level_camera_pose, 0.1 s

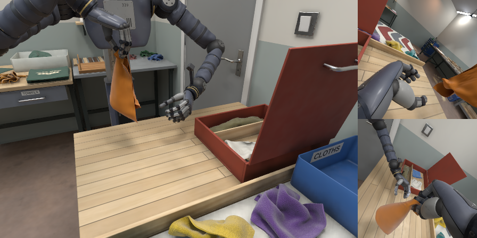R -178 133 701, 9 99 8, 98 -10 15, 0, tips 15 42 124, 23 51 126, 5 49 126, -13 47 122, -28 49 109. L -45 344 742, -88 23 -41, -42 0 91, 48, tips 15 -15 124, 21 -79 126, 4 -78 125, -12 -79 122, -27 -80 109. Base. Camera 1304, 0 46 89, 100 -1 0
R455533425509599508598490515000t500500500i500500500m500500500r500500500l500500500 L489586436412523459458500591048t500500500i500500500m500500500r500500500l500500500 B500500500

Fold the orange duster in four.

R455533426508599509596490527000t505534481i496479490m500488494r500501500 L488586435411521459458500591049t500501500i500499499m500499499r499501500
